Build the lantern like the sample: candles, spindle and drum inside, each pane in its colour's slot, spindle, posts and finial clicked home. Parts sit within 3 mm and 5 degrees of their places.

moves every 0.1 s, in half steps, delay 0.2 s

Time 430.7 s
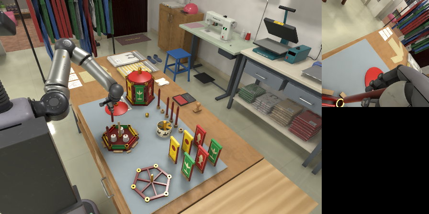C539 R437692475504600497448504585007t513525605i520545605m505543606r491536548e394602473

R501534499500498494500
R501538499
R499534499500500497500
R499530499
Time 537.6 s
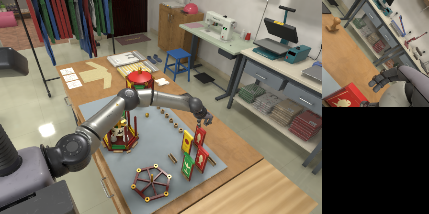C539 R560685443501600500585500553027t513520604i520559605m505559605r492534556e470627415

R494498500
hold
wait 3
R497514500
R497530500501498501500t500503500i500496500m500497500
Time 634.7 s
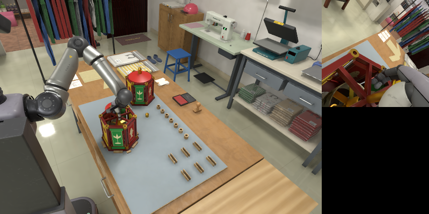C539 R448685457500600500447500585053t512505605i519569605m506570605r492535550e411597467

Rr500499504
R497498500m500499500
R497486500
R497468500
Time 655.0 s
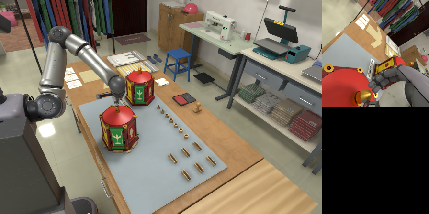C539 R449666456500600500479500598021t513523604i520556605m506556605r492534555e399584458

Rt500504500i500496500m500495500
Rt500504500i500496500m500495500
R497500500t500499500i500496501m499500500
Ri500496500
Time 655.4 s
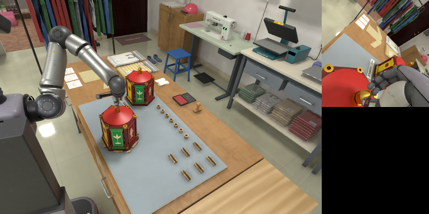C539 R449666456500600500479500598013t513526605i520552605m506551606r492534555e399584458

Ri500495500
Rt500506499i500498499m500497499
Rt501511498i499497499m500495498r500500499
Rr500500498
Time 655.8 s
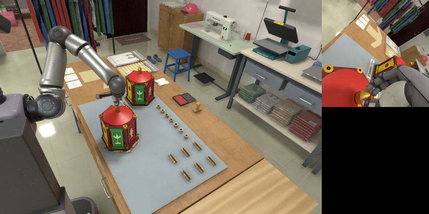C539 R449666456500600500479500598012t513525605i520548606m505551606r492534555e399584458

R499504499t501509498i499497499
R499510501m500495498r500500498
R499516501
R499522501r500501499
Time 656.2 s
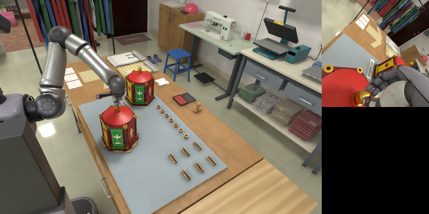C539 R449666455500600500479500598009t513528605i520548606m505550605r492534554e399584458

R499528499
R499534499m500496499
R499534499
R497534500499500501500
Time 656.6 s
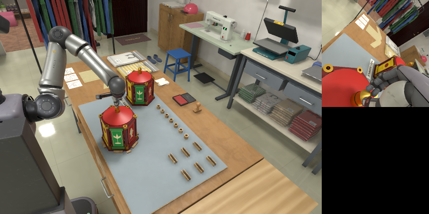C539 R449666456501600500479500598010t512526605i520548605m505549605r492534552e400584458

hold
R500530500
hold
hold
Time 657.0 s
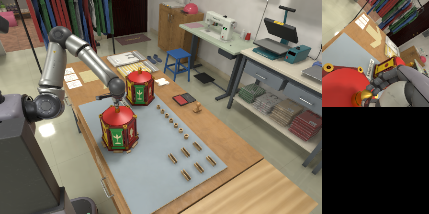C539 R449667456501600501479499598013t512525605i520548605m505551605r492535552e401584458

R501528501
R501534501
hold
R500534500
hold
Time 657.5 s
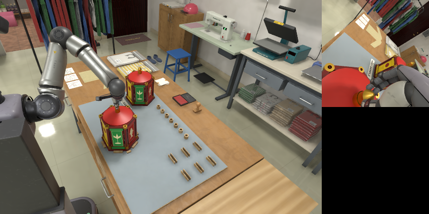C539 R449668456501600501479499598015t511523605i520550606m505551605r492535552e401584458

hold
Rt501514496i499494498m500492497r500500499
Rt500515496
R500510500t501516495m500491497
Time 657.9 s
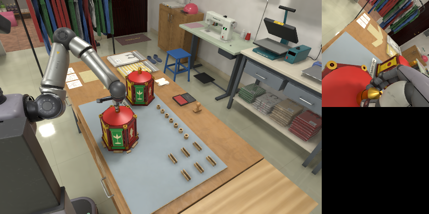C539 R449671456500600500479500598015t513523606i520549606m505551605r492535552e403585459

R500518500t501517495i498493498r500500499
R500524500t501519495m499490497r500500499
R500530500t501520494r500500498
R501532499t502521493i499492497
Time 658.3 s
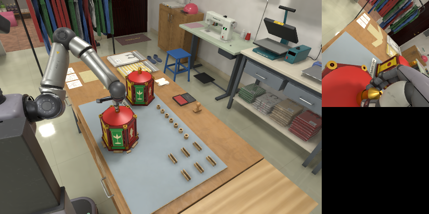C539 R449672456500600501479499598015t512523605i520549606m506551605r492535551e403585459

Rt503523493i499492497r500501499
Rt503524492i499491496m500490497r500501499
Rt503525492
Rt503526491i498491496m500489497r500500499
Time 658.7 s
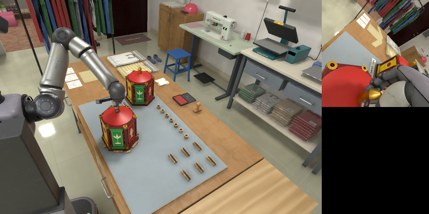C539 R449672456501600501479499598014t512522605i521547605m505550603r492536549e404585459

Rt503527490r500500499
hold
R501522499t503528490i497490496m499488497r500501499
R501514499
R501508499
R501502499
R501498499
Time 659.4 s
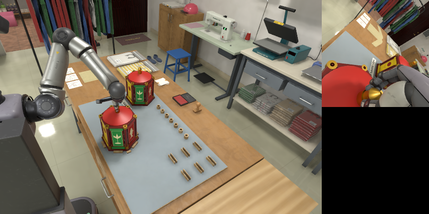C539 R449672456501600501479499598013t512523605i521547605m506550603r492536547e403585459

R501494499
hold
hold
hold
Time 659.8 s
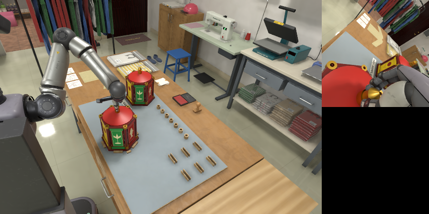C539 R449671456500600500479500598014t513523605i521548605m506551605r492536547e403585459

hold
Rm498486494r500500499
hold
R499496499
R500494500
R500492500
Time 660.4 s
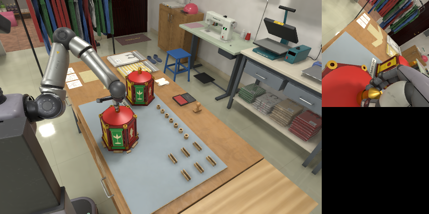C539 R449671456500600500479500598013t512524605i521548605m505551605r492536547e403585459

Rt502520494i498492497m500489496
hold
Rm500489495
hold
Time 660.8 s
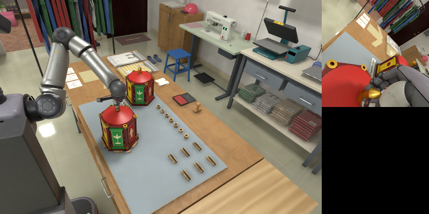C539 R449670456500600500479500598014t512524605i521548605m504551605r492536546e402585459

hold
R497502497
R497504497
R496506498
R497508500
R499508499
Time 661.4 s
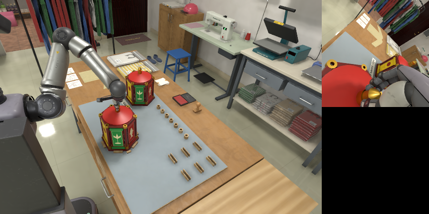C539 R449671456500600500479500598014t512523605i521548605m505551605r492536546e403585459

R499508499
Rt501522493i497491497
Rt501524492i497490496m500488495
Rt501526491i497489496m500487495
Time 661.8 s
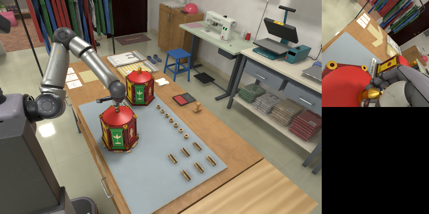C539 R449672456500600500479500598014t513523605i521548605m505550605r492536546e403585459

Rt501527490m500486494
hold
Ri498489495
R501504499t500514496i499494498m499493498
R501502499t501500500i500501500m499500500
R501500499t500499500i499502500m499501500
R501498499t500498500i499503500m500503500
R500486497t500497500i500504500m500504500
